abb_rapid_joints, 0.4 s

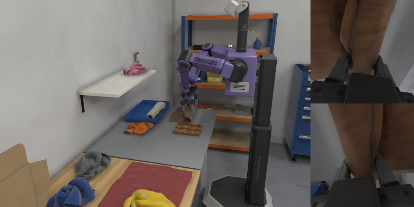R joints 103 42 48 120 -76 -67 3, 378 -164 46, -6 0 -100, 100 0 -6, 52. L joints 106 0 47 96 -46 -57 0, 378 -22 46, -16 0 -99, -99 0 16, 52. Torso joints 794. Base. Camera 57 1772 732, 29 -90 -32, -95 -30 -3
T_ROB_R: MoveAbsJ [103.2,42.3,47.9,119.7,-75.7,-67.4,2.5], vmax, fine, tool0;
T_ROB_R: g_MoveTo 51.9;
T_ROB_L: MoveAbsJ [106.3,0.2,47.3,96.2,-45.9,-57.3,0.1], vmax, fine, tool0;
T_ROB_L: g_MoveTo 51.9;
Set_torso [794.2];
Set_base [0.0,0.0,0.0];

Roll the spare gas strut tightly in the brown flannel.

T_ROB_R: MoveAbsJ [99.5,36.6,50.6,104.5,-48.0,-78.3,-11.9], vmax, fine, tool0;
T_ROB_R: g_MoveTo 43.5;
T_ROB_L: MoveAbsJ [96.3,1.3,51.6,80.1,-25.1,-77.8,-11.1], vmax, fine, tool0;
T_ROB_L: g_MoveTo 46.0;
Set_base [0.2,0.0,0.0];
